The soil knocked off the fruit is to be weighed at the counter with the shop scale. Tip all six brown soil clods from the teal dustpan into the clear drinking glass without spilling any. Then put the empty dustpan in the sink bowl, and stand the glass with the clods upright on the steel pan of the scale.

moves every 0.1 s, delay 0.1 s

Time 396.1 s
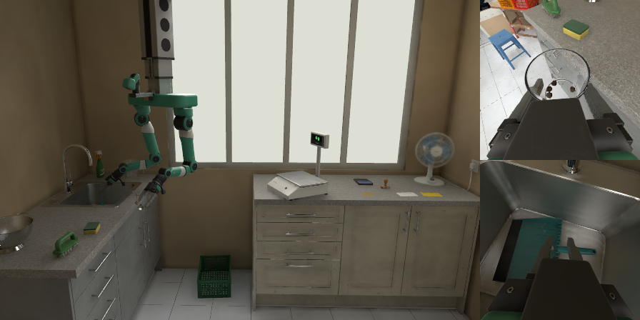C514 R244703847429568483476500597030e344647877 L352685733456560433417500555074e413649825

R536454469497483509500
R542456467497480508500
R545456468497479508500
R543458472497480507500
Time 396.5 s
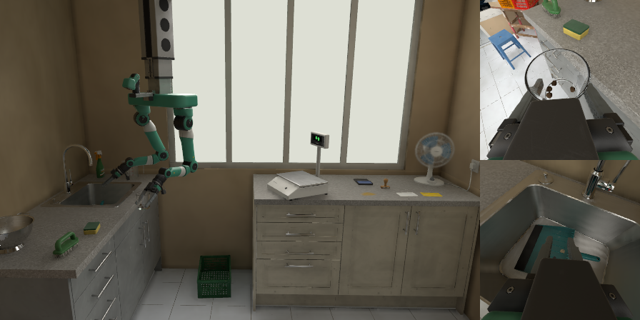C514 R257687837428561466457500590030e354641887 L352685733456560433417500555074e413649825

R539461477497482506500
R530469483497486504500
R522478488497490503500
R513487492498494502500
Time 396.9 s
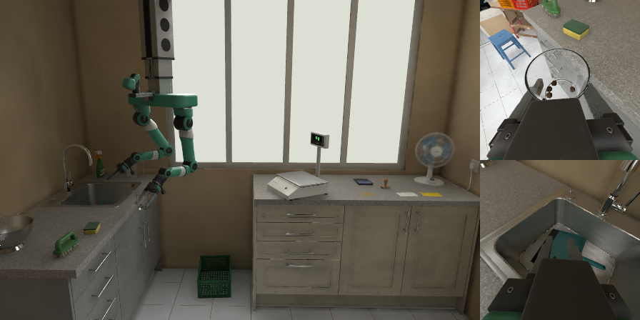C514 R268676831432556452442500582030e360635896 L352685733456560433417500555074e413649825

hold
hold
hold
hold
hold
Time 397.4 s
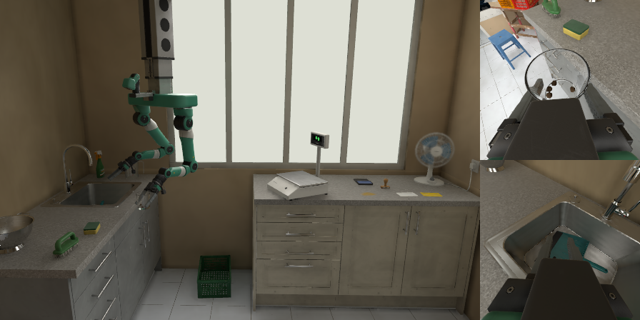C514 R270675830433554450440500580030e360634898 L352685733456560433417500555074e413649825

R500499500 L500498500
R500494500e499493501 L500493500e500493500
R500487500e499486501 L500485500e500486500
R500478500e499478501 L500477500e500478500
R499472500e500475500 L500471500e500475500
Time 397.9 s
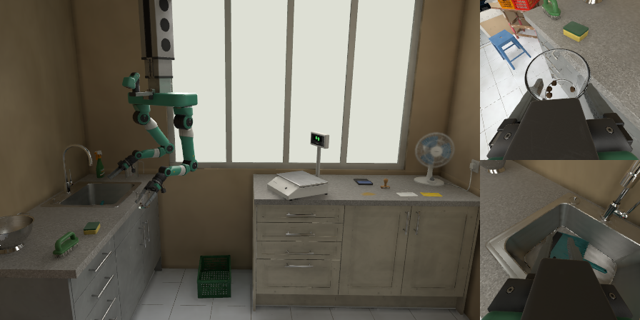C514 R270671830433554450440500580030e360631898 L352681733456560433417500555074e413646825

R500468500e500473500 L500468500e500474500
R500470500e500474500 L500469500e500474500
R500472500e500474500 L500472500e500474500
R500474500e500474500 L500473500e500474500
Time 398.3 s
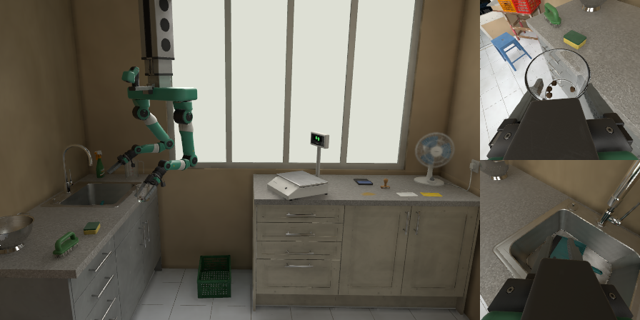C514 R270661830433554450440500580030e360622898 L352671733456560433417500555074e413637825

R499474500e500474500 L500474499e500474500
R500474500e499474500 L500474500e500474500
R500475500e499474500 L500474500e500474500
R500475500e500474501 L500474500e500474500
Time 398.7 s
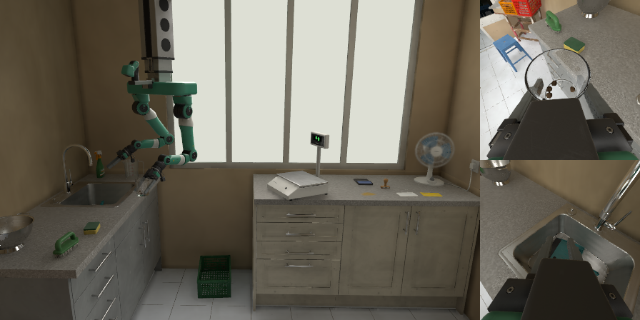C514 R270652830433554450440500580030e360613898 L352662733456560433417500555074e413628825

R500475500e500474500 L500474500e500474500
R500474500e500474500 L500474500e500474500
R500475500e500474500 L500475500e500474500
R500479500e499474500 L500479500e500474500
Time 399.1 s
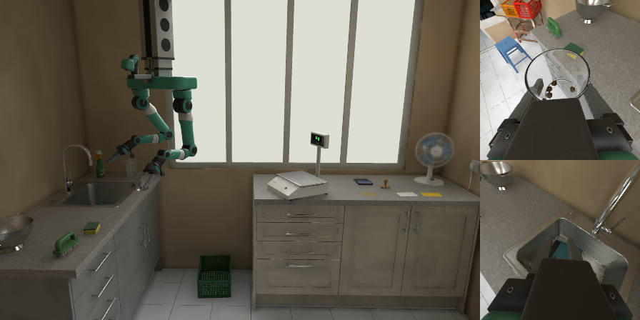C514 R270643830433554450440500580030e360604898 L352654733456560433417500555074e413619825

R500487500e499480500 L500486500e500480500
hold
hold
hold
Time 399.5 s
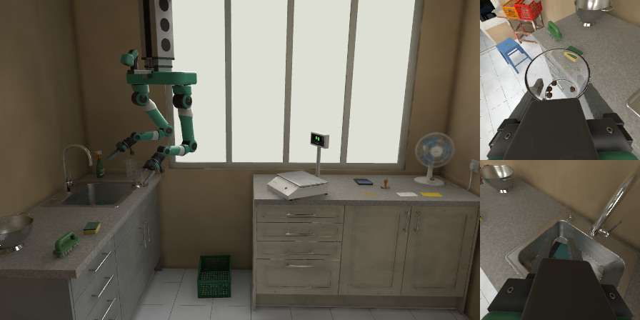C514 R270640830433554450440500580030e360599898 L352651733456560433417500555074e413614825

hold
B500501502
B499505507
B498511515
B497518524
